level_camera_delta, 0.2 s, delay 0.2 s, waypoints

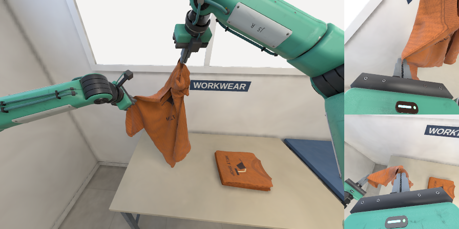R 46 69 502, -18 77 61, 96 -1 29, 2. L -187 247 501, 20 57 80, 57 60 -56, 2. Base. Head -2 33. Camera 885, 0 55 83, 100 0 0

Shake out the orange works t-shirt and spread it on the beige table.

R514500500500500501498 L480440500488512525498 E500502
